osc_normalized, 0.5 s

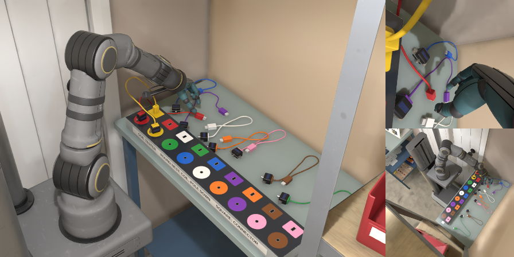R 503 149 913, 27 -41 -87, 80 61 -4, 20, tips 13 17 105, 13 62 105, 5 36 62. Base. Camera -252 -778 1838, 48 59 -65, 78 -62 1

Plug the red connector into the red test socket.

[0.015, -0.004, -0.039, 0.002, -0.016, 0.025, 0.63, -0.001, 0.033, 0.000, 0.000, -0.019, 0.000, 0.000, 0.000, 0.000, 0.000, 0.000, 0.000]
